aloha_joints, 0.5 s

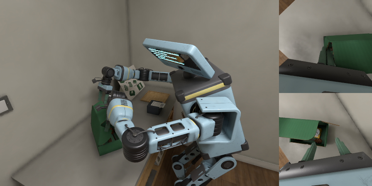R joints 112 23 -69 68 82 -86 -6, 661 -113 238, 24 28 -93, 76 -65 0, 63. L joints 112 29 -80 101 66 -97 83, 563 135 192, 36 12 -93, 26 -97 -2, 2. Torso joints 422. Base. Camera 304 798 754, 9 -89 -44, -100 -9 -2
[1.947, 0.512, -1.403, 1.765, 1.158, -1.702, 1.447, 0.02, 1.946, 0.395, -1.200, 1.195, 1.424, -1.494, -0.100, 0.57, 0.422, 0.000, 0.000, 0.000]

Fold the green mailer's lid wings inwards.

[1.949, 0.583, -1.399, 1.800, 1.194, -1.625, 1.099, 0.00, 1.949, 0.381, -1.195, 1.111, 1.512, -1.515, -0.397, 0.57, 0.423, 0.000, 0.000, 0.000]
